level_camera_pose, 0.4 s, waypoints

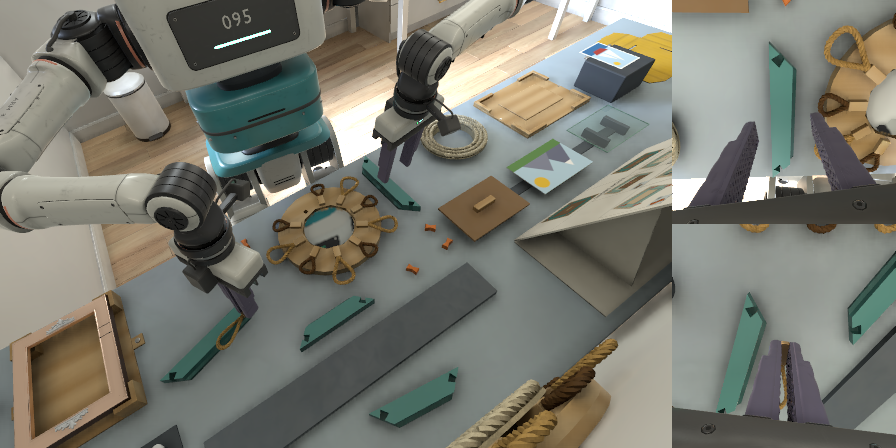R -212 533 244, -3 100 -7, 87 -1 -50, 7. L 64 533 542, -14 98 14, -75 -1 -66, 57. Base. Camera 1420, -9 79 60, 99 11 0
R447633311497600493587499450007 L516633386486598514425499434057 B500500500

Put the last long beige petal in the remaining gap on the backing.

R453633332494600497546500411006 L537633404497599510405500470057
